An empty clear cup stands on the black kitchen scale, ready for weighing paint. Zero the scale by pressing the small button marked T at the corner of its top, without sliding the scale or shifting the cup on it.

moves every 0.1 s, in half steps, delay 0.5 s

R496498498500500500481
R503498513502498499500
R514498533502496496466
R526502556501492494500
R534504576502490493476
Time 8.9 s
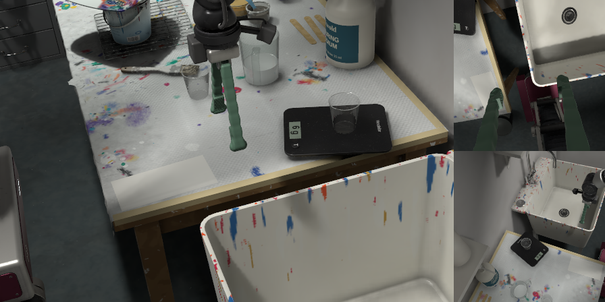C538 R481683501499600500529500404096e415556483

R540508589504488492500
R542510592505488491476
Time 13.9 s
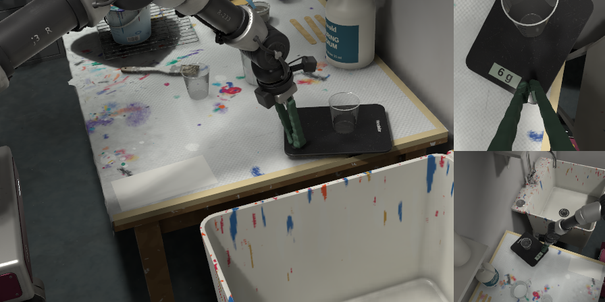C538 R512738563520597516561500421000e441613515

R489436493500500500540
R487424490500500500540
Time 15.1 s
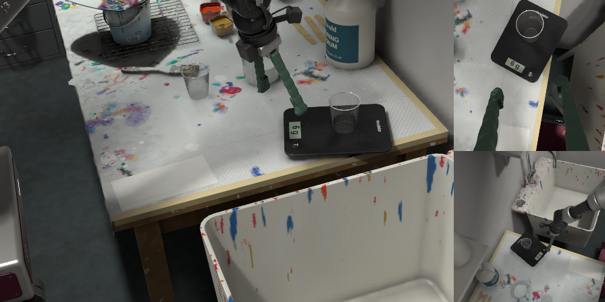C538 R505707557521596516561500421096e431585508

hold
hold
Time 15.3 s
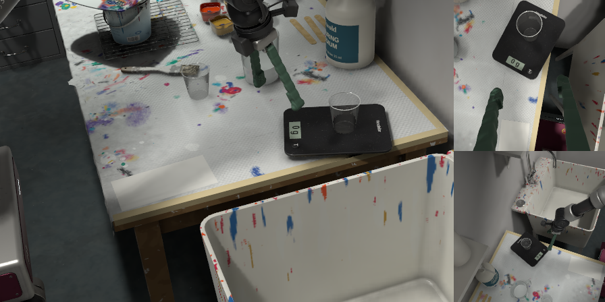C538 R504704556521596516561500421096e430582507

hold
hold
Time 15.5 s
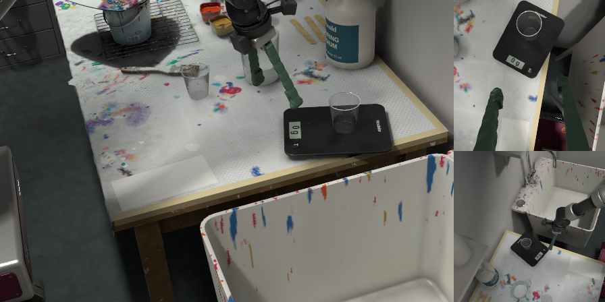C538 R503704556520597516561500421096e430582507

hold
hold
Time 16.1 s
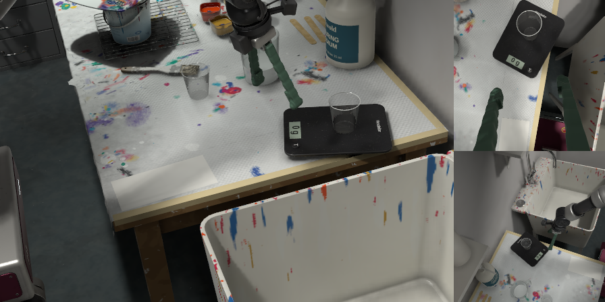C538 R504704556520597516561500421096e430582507

hold
hold
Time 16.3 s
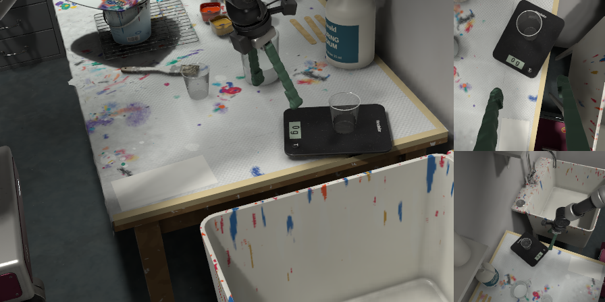C538 R504704556520597516561500421096e430582507

hold
hold
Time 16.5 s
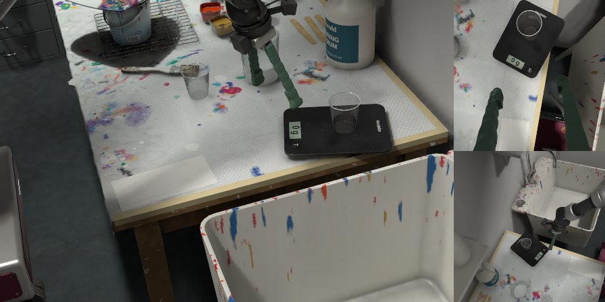C538 R504704556520597516561500421096e430582507

hold
hold
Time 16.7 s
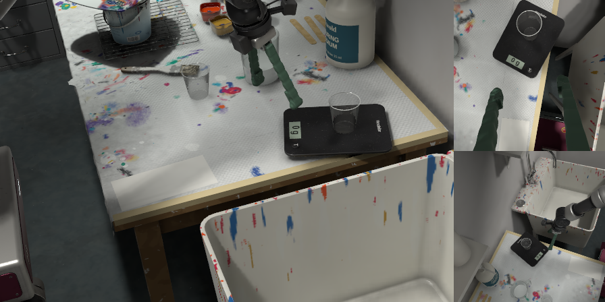C538 R504704556520597516561500421096e430582507

hold
hold
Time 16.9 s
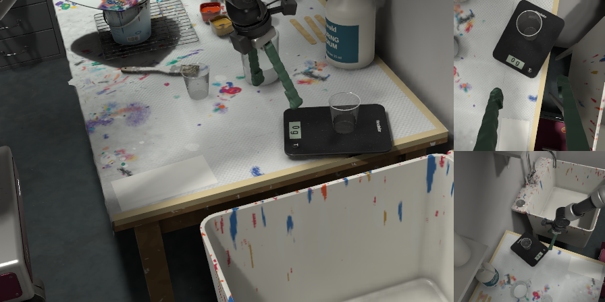C538 R504704556520597516561500421096e430582507

done
